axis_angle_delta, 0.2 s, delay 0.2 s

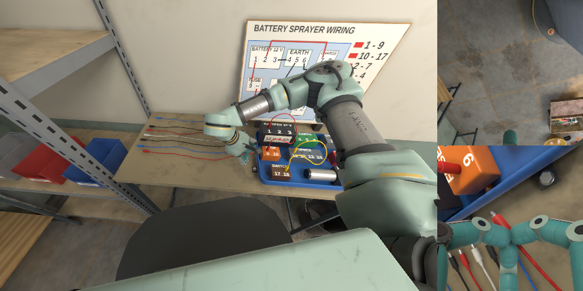R 431 -187 50, 11 -52 -85, -17 83 -53, 2, tips 0 -8 130, 9 4 132, -9 3 132. L 220 384 325, 0 0 -100, 0 -100 0, 142, tips 0 82 147, 71 -41 147, -71 -41 147. Base. Head -10 50. Camera 100 -11 529, 63 -11 -77, -17 -99 0

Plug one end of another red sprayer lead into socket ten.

right position: -0.4 -0.3 4.3; rotation: 0.99 0.16 -0.02 12.9; gripper: 0.0; thumb: 0.0 0.0 0.0; index: -0.4 -0.2 -0.3; middle: 0.5 -0.1 -0.3
left position: 0.0 0.1 0.0; rotation: 0.78 0.62 -0.01 0.1
base: 0.0 0.0 0.0
